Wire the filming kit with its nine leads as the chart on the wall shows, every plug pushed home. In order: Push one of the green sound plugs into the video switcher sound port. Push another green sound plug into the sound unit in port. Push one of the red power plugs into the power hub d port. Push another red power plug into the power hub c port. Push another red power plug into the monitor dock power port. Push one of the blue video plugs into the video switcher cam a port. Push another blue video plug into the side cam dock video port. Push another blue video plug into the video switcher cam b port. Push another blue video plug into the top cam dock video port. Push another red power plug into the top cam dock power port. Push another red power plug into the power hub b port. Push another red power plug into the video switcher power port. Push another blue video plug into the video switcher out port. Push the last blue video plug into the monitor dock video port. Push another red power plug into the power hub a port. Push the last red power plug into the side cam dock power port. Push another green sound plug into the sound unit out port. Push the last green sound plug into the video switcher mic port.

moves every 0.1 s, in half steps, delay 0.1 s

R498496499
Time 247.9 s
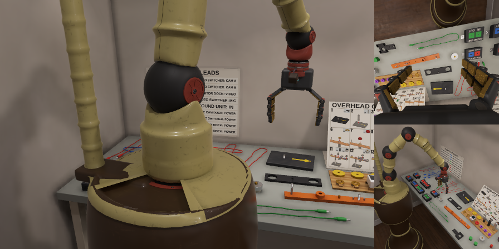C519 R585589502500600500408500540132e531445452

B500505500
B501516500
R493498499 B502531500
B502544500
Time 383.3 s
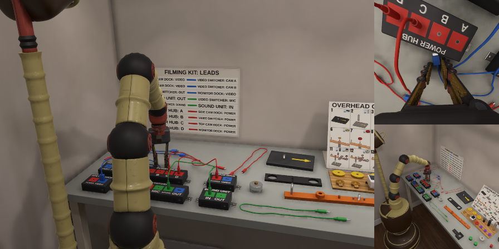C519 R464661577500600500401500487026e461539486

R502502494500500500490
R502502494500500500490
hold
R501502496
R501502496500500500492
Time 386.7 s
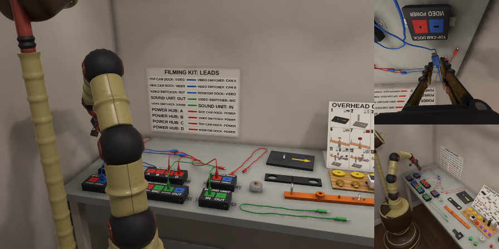C519 R411642591514587548404500528020e440536473

R502554494
R500528490
R500508484
R498488483
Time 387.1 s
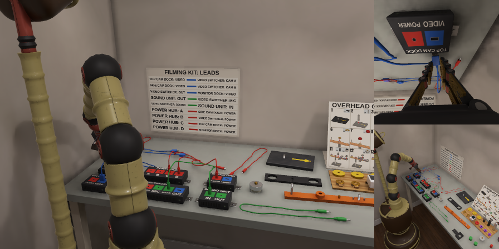C519 R411653591514587548404500528020e439538476

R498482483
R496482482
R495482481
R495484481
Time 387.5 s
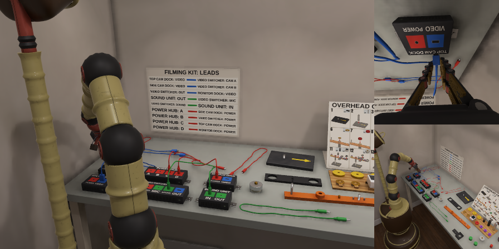C519 R410650588514586549404500528020e440536472

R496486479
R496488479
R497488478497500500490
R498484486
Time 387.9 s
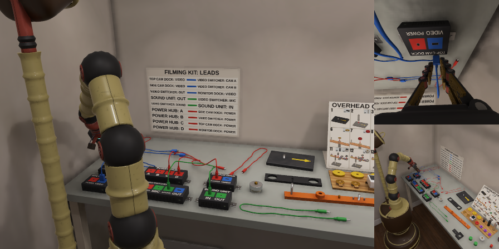C519 R409648585514586549404500528020e440535469

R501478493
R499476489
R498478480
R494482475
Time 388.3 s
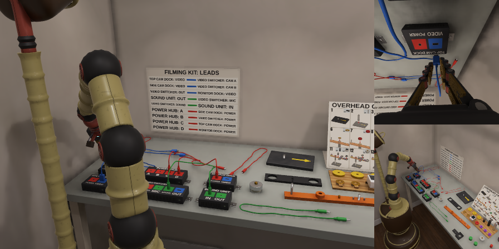C519 R409645583514587548404500528019e441534468

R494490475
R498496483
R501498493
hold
